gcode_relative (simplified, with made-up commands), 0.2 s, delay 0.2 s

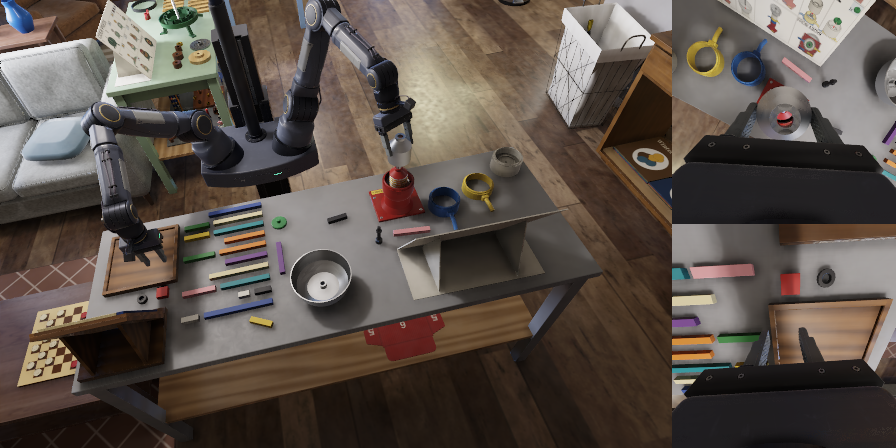R 539 -358 110, 0 0 -100, 4 -100 0, 41. L 431 466 279, 34 16 -93, 42 -91 0, 75. Base. Camera 1369 145 1151, -62 6 -78, 20 98 -8

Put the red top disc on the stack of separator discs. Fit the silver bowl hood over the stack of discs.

T1 G91 G1 X23.0 Y-28.5 Z-19.1 A0.0 B0.0 C-2.6 S41.4
T2 G91 G1 X0.0 Y0.0 Z0.0 A0.0 B0.0 C0.0 S64.9
